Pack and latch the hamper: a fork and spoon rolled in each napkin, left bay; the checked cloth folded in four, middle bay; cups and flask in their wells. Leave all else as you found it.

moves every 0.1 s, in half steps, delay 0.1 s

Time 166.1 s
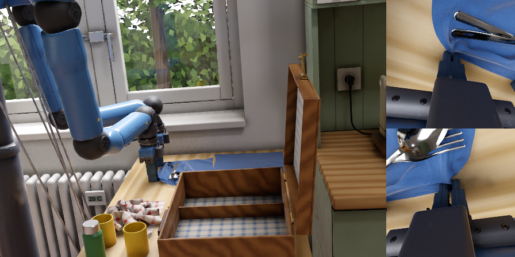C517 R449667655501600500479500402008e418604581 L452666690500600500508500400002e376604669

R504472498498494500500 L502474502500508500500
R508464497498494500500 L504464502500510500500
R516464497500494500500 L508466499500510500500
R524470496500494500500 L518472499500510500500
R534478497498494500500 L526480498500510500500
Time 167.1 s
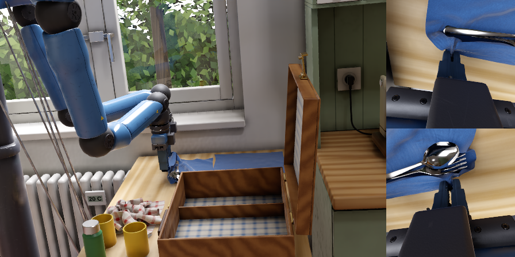C517 R461655653499600500488500401008e422603584 L461656690499600500492500400002e384602670

R510500497
hold
hold
hold
R506500500 L508502499500502500500
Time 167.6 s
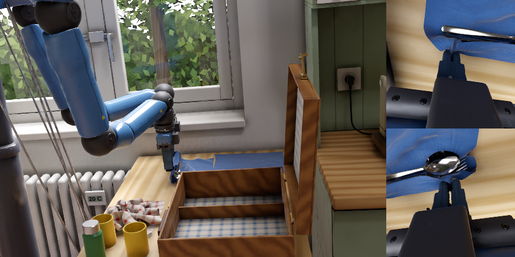C517 R464655653499600500489500401008e423603585 L464656689499600500490500400002e386602671

R514504499 L518504499
R522508498500500498500 L526508498
R526510498 L530516498
R524514498 L530522498500500498500
R520516498 L524524496
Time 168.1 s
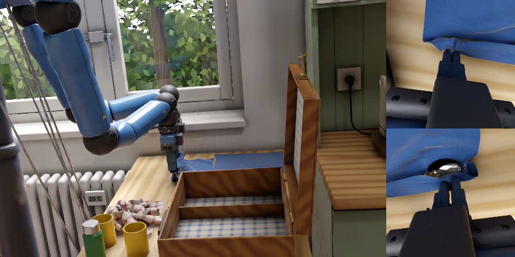C517 R468657652500600500489500401008e424602586 L469658689499600500489500401002e391601671

R514514499 L516518497
R508508499 L508512499
R504504500 L504506500
hold
hold
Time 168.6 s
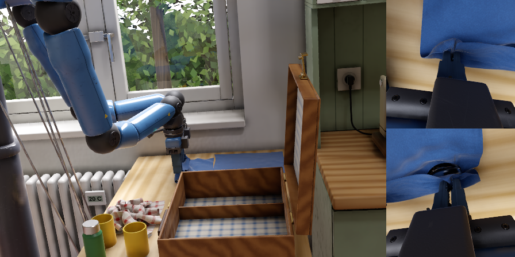C517 R472659652500600500489500401008e426602587 L473663688500600500490500401002e395599672

hold
R500498498502500500500 L502502504500502500528
R500494496 L503502508
R502494496 L503502510
R503494494 L503502512
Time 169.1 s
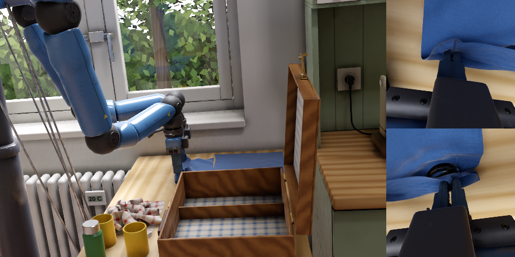C517 R472659652500600501490501401008e425602586 L473663689500600500489500401002e395599672

R503496492 L505502514
R503496494 L503502510
R504496496
hold
L500500500
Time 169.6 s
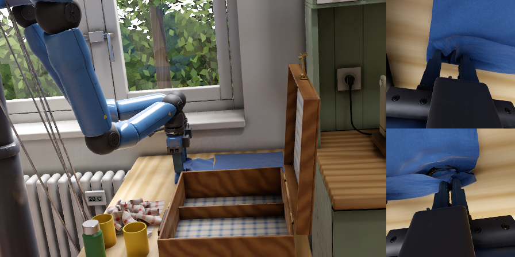C517 R473658650500600501489501401008e425602586 L474663691500600500489500401030e396599673

hold
R500500500
R504500498 L500496500500498500500
R509500491 L502490500
R513498489 L504482502
R515500487498500500500 L506474501502500500500
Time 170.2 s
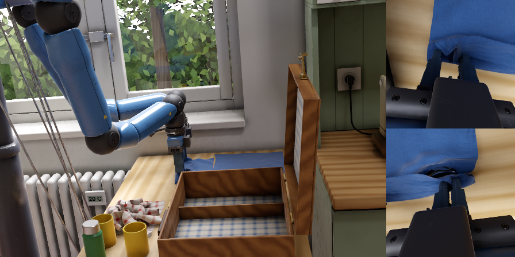C517 R474658650500600501490501401008e426602585 L474663691500600500490500401030e397599673

R513502489 L512474501
R509504491 L516478499
R506506496 L514484499
L508490499
R500502498 L504496500
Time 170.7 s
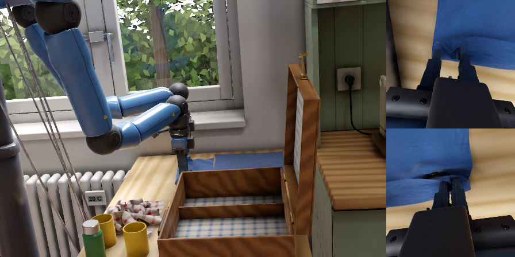C517 R477659647500600500490500401008e426602585 L477657692500600501490501401030e399597673

hold
hold
hold
R500500498500500502523
R502500496
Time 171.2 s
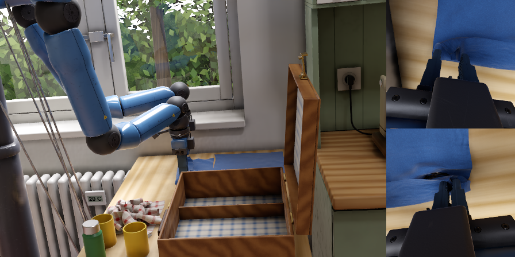C517 R477659647500600500490500401008e426602585 L478656692500600501490501401030e400597674

R501502494
R501502494
R501500494
R500500494
hold
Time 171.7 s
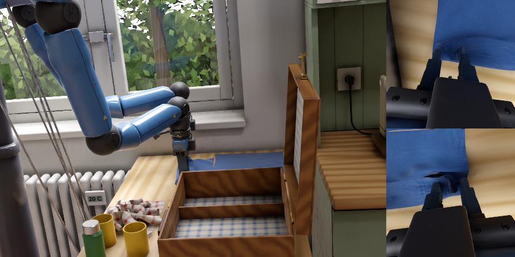C517 R477659645499600500490500401031e426602584 L478656692500600501490501401030e400597674

R500500500
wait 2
R502486500 L508498499500500500518
R508474499500500498500 L518498497498500500500
R522478498 L538500493
R536490495 L553502490
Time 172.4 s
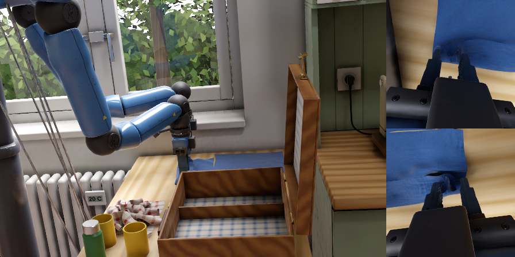C517 R478657645500600500490500401031e426602584 L480656691500600500490500401030e402596674

R548500494500498500500 L561504489
R554508496500496500500 L559510489
R552520498500496500500 L557518487
R544528498 L551524488
R530526498500498500500 L538522493
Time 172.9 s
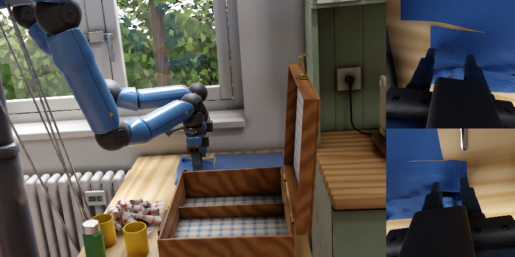C517 R490658644500600500492500400031e433600588 L495659688500600500490500401048e418587675

R518520499 L522516496
R506512500502498498500 L508508497
hold
hold
hold
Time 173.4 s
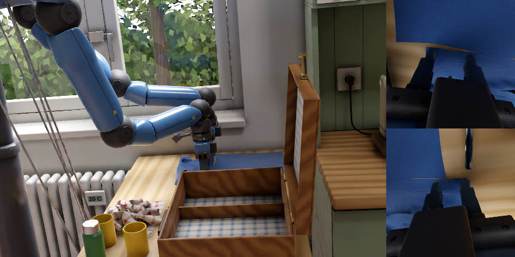C517 R495663644500600501493501400031e436599589 L501663687500600500490500401048e425581675

R498502500498502500516 L500504500
R498506500498504500500 L500508500
R498510500500508500500 L498510500
R498514500500510502500 L498512500
R498512500 L498510500
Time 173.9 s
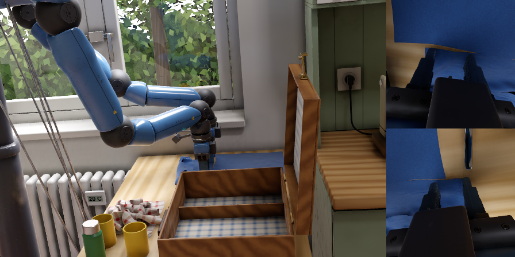C517 R495664644500600500490500401045e436599590 L501664687500600500490500401048e425581675

R498506500500504500500 L498506500
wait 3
R500500500
hold
hold
R500500500 L500500500
R500502500 L500502500
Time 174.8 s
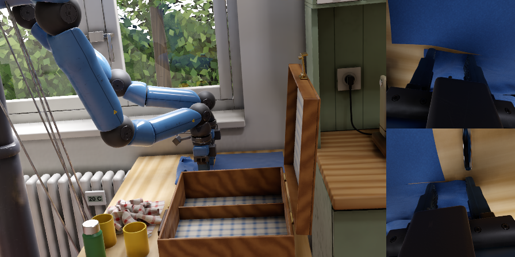C517 R494666644500600500486500401047e436599590 L500666687500600500490500401048e426581675

L500504500
R500502500
L500500500
R498502500 L500502500
R498502500 L500504500
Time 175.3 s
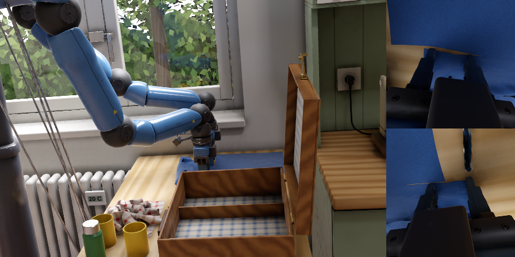C517 R494666644500600500486500401047e436599590 L500667687500600500490500401048e426580675

R500504500
L498504500
hold
hold
R500504500500500500497 L498506500500500502497
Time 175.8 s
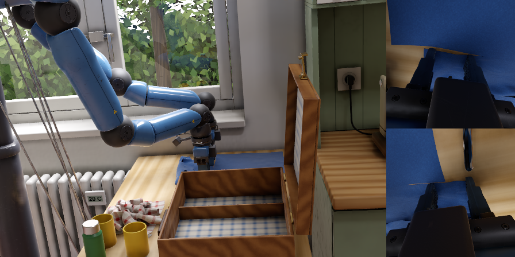C517 R494667644500600500486500401047e436599590 L500667687500600500490500401048e427580675

hold
hold
R500504500498500500497 L498508500500500500508
L498508500500500500497
R500506498500500500497
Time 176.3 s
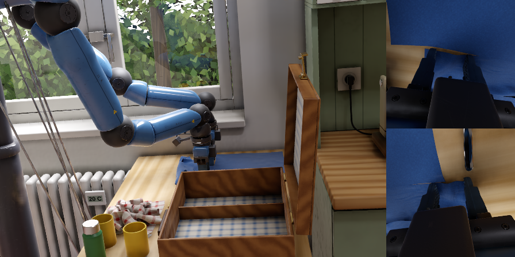C517 R494667644500600500486500401042e436599590 L501667687500600500490500401046e427580675

L498506500
R500506498498500502497 L498506500500500500508
L498508500500500500497
R500506498500500500497
hold
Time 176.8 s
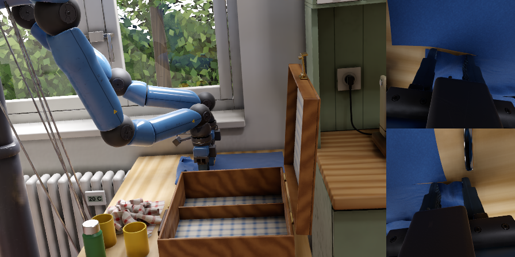C517 R494667644500600500486500401034e436599590 L500667687500600500490500401044e427580675

R500506498498500500497 L498506502500500502508
L498506502500500502497
R500506498500502500497
R500506498 L498508502
R500506498498500502497
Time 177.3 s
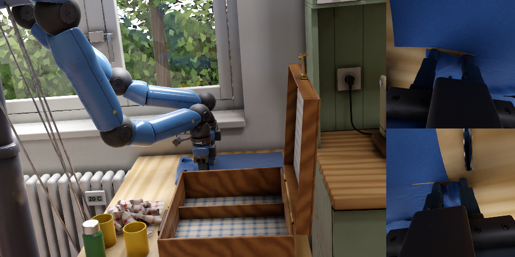C517 R494667644500600500486500401029e436599590 L501667687500600500489500401038e427580675

L498508500500500500497
R500506498500500500497
L498506500500500500497
R500506496498500500497
L498508500500500502497
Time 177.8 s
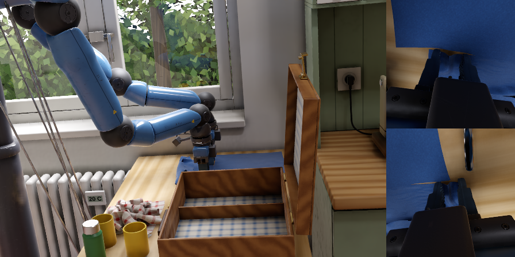C517 R494667644500600500486500401022e436599590 L500667687500600500489500401034e427580675

R500508498500500500497
L498508502500500500497
R500508496498500502497
L498506502500500500497
R500506498498500500497
